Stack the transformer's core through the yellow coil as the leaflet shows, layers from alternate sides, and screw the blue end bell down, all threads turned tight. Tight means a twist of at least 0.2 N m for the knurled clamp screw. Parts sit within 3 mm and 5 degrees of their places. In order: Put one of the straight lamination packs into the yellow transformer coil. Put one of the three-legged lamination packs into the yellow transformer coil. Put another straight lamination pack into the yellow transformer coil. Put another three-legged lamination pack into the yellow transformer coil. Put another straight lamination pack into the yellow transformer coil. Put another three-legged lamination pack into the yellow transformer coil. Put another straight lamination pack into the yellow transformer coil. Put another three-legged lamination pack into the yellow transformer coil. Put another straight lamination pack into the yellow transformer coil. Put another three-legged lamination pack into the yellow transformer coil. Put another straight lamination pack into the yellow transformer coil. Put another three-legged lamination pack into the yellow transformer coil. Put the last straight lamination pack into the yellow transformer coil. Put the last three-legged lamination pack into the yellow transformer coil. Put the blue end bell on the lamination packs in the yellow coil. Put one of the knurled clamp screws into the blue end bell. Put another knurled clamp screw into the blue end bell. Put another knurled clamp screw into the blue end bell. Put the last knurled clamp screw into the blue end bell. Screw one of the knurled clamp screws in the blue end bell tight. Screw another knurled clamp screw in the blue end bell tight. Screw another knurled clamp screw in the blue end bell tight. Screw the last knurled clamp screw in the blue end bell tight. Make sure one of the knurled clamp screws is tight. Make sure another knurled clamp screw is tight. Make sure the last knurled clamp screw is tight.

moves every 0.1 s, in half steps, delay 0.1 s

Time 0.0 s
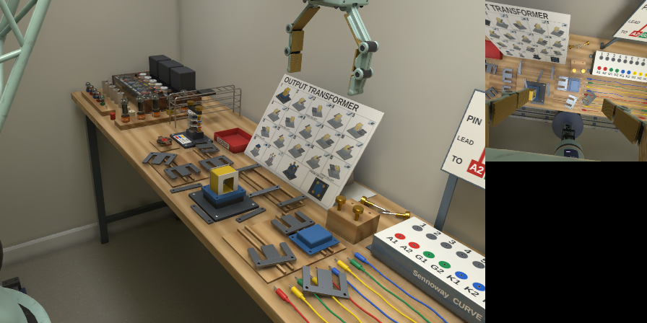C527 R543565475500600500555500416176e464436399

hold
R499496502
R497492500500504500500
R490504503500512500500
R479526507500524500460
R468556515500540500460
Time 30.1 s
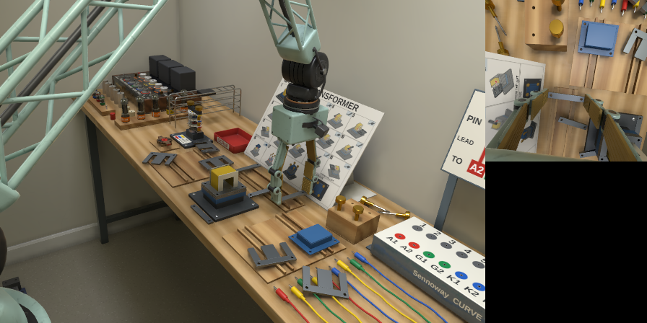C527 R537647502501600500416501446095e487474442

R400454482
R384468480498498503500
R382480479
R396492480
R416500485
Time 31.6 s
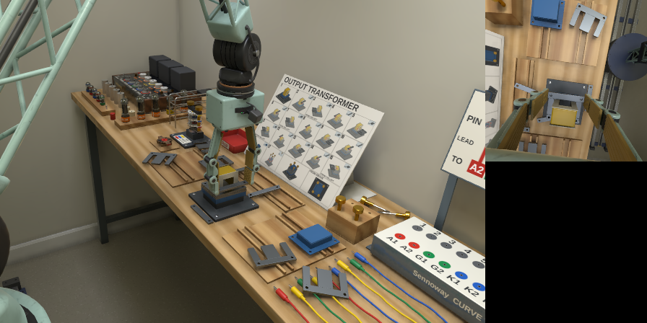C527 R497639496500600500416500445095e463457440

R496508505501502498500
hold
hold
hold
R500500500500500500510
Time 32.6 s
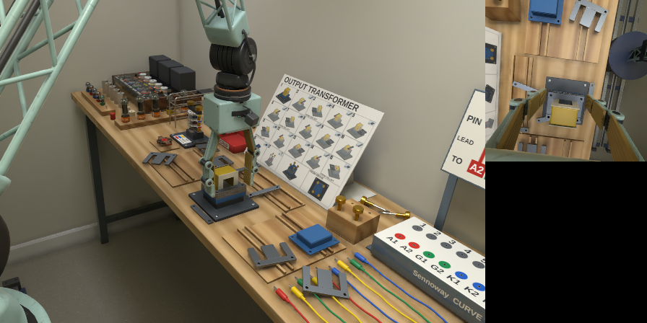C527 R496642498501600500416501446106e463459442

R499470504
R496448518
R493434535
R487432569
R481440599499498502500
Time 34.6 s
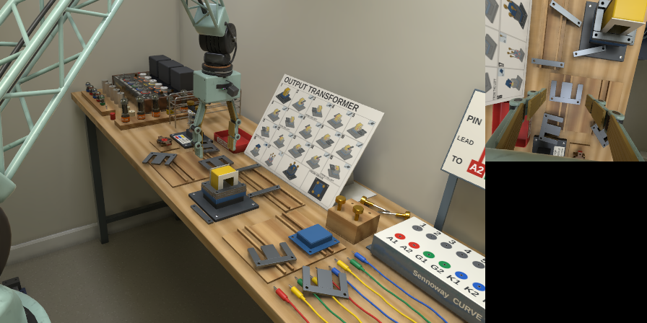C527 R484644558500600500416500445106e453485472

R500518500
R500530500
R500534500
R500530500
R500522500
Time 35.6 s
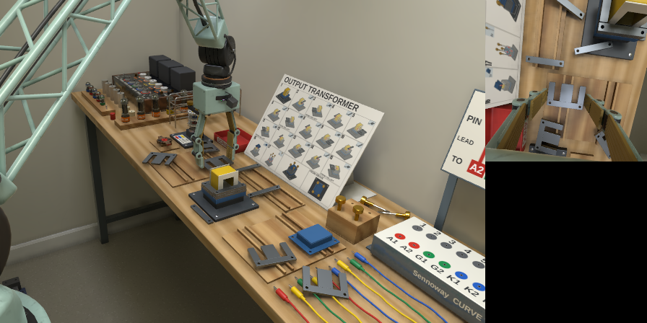C527 R484652558500600500416501446095e454489475

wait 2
R500500500500500500493
R500490500500500500504
R500476497
R499458482
R497446462
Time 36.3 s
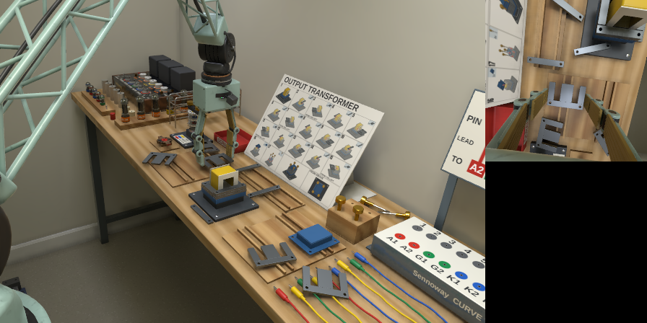C527 R484650558501600501416501446095e454488474

R496448431499500502500
R494458404
R494476388
R492486387
R495496402
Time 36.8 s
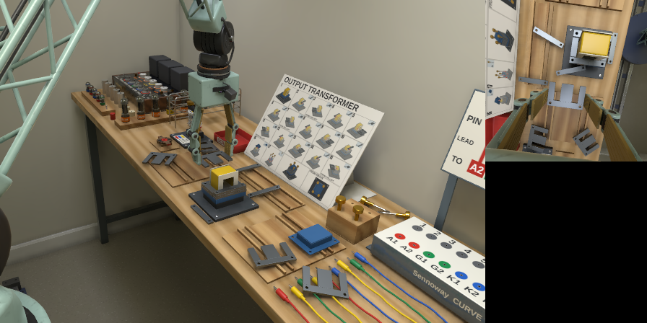C527 R482639535501600503416502445095e452470459

R498502422
R501508447
R500510467
R502506484
hold
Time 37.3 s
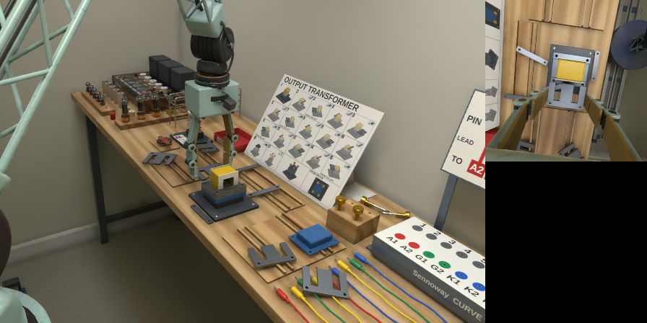C527 R482640519500600501416501446095e453463451

hold
R499500502
hold
hold
R502502497
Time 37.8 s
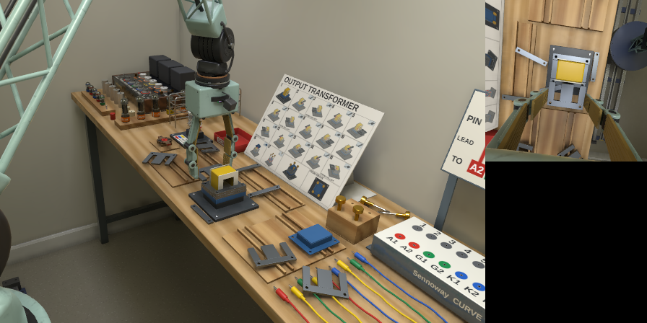C527 R482640519500600500416500446095e454463452

R505506494
R506506492
R507502488
R510498485
R513498480
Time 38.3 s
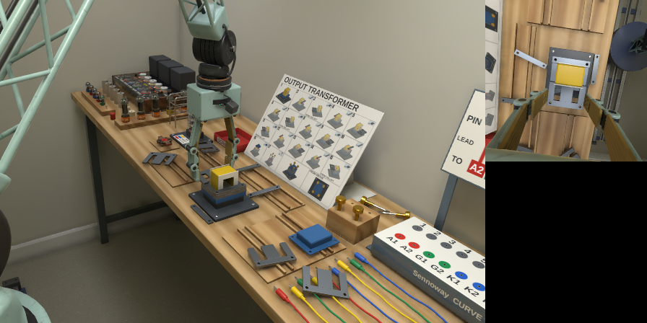C527 R484642517500600500416500446095e455463451

R515498474
R518498471
R519498472
R518498474
R513500477
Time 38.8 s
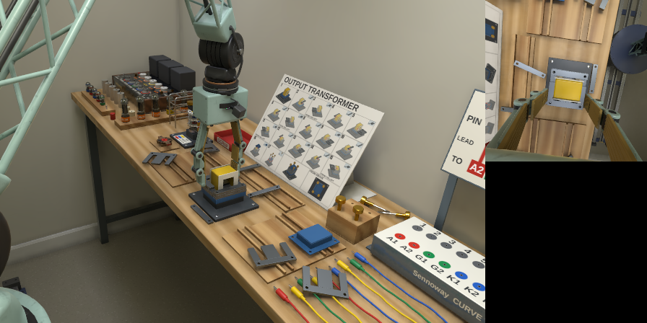C527 R488642510500600501416500446095e458461448

R510500485
R506500492
R502500497
hold
hold
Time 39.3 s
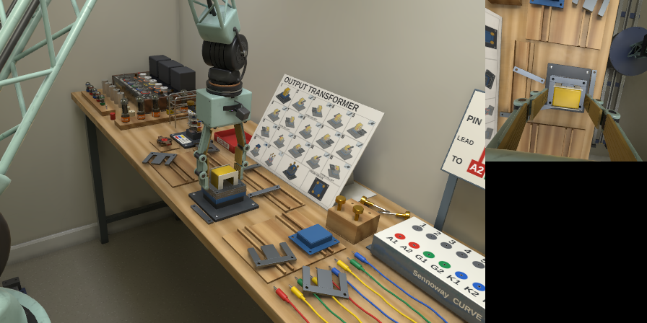C527 R490642507500600500416500445095e459461446

R500500500500500500510
hold
hold
hold
hold
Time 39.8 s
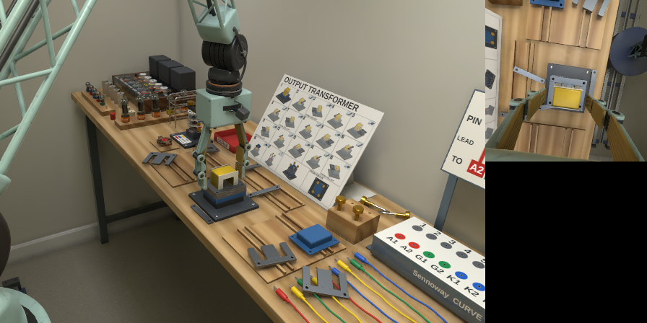C527 R490642507500600500416500445106e459461446

hold
R500492500
R500480500
R502460504
R504440514
R516432538
R531440570500500500500
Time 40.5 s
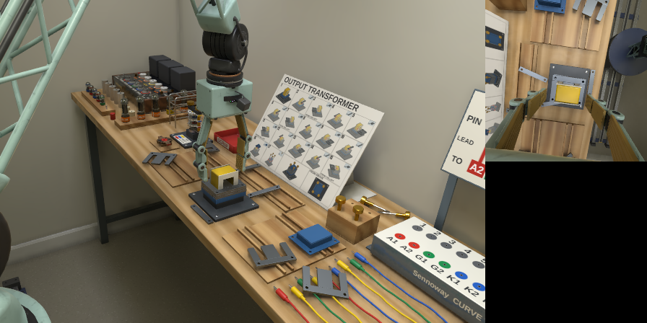C527 R491634508500600501416500445106e457457442

R546464600
R554488616
R555518622
R551548616
R543566595
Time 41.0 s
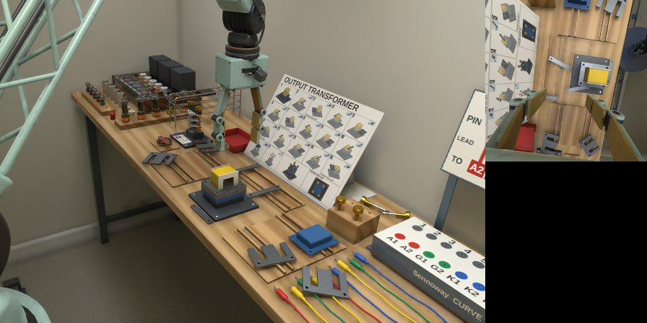C527 R502626533499600499416499446106e461467452

R529578566
R516572538
R506556518
R502532504
hold
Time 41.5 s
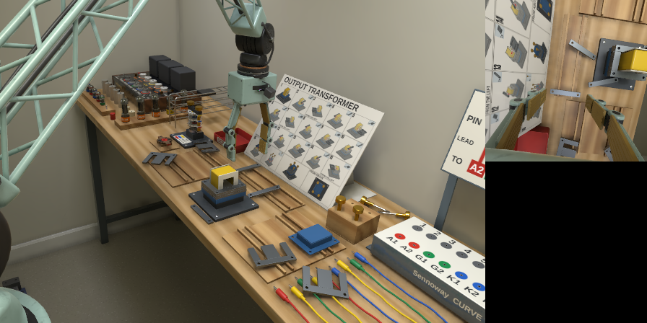C527 R509643549499600499416499446106e468486466

R500504500
hold
R500502500500500500500
hold
hold
R500516500
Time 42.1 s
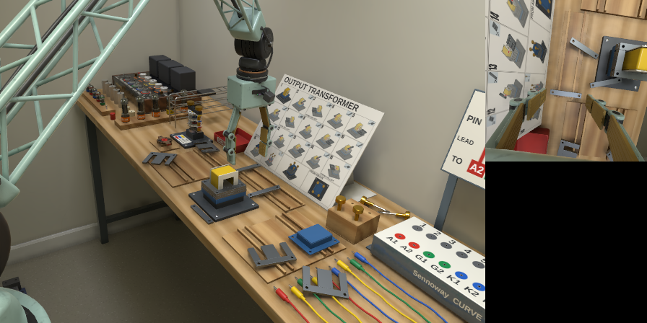C527 R509644549500600500416500446106e468486466

R500532500
R499540502
R500534500
R500520500
R500510500500500500484
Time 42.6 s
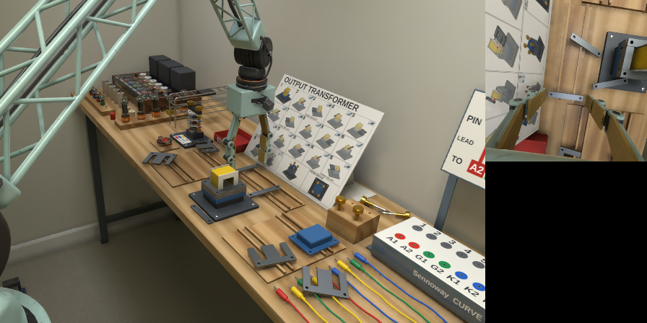C527 R509651549500600500416500445106e469490469

hold
hold
hold
hold
hold
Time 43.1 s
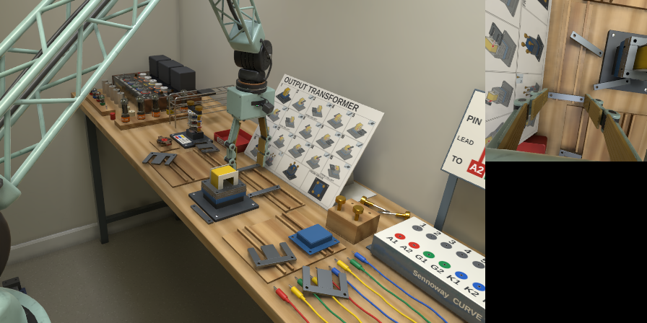C527 R509652549500600500416500445095e469490469

R500498500500500500494
R500488500
R498474496
R488456483
R476444466
R455442437
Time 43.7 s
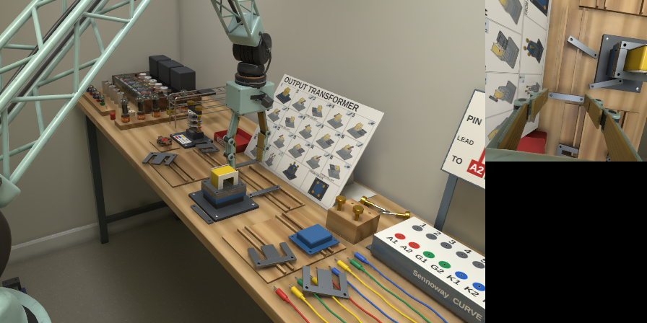C527 R507646547500600500416500446095e468486467

R441450416
R431464403
R433474401
R441488413
R453496427
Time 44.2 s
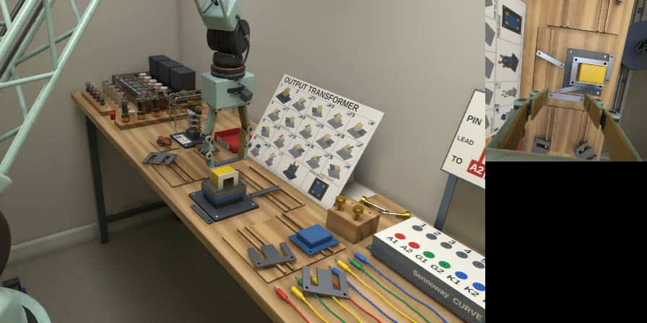C527 R491636524501600502416503446095e458465452

R468506450
R482508468
R493506487
hold
R500500500
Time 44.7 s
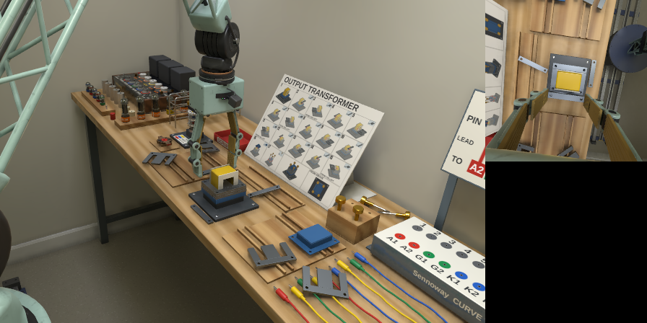C527 R485636514500600500416500445095e455459447

hold
hold
hold
R506508492
R510516485
R508520486
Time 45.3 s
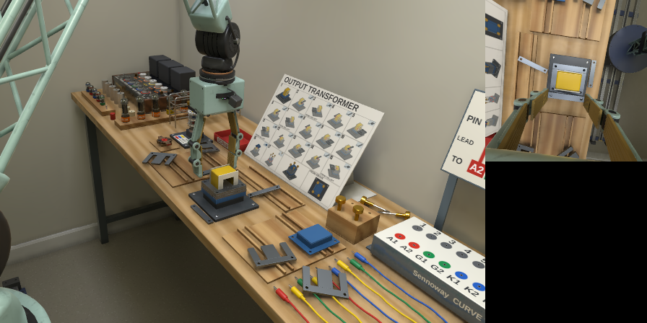C527 R485637514500600500416500445095e455460447

R506516492501500498500
R504508495
hold
hold
hold
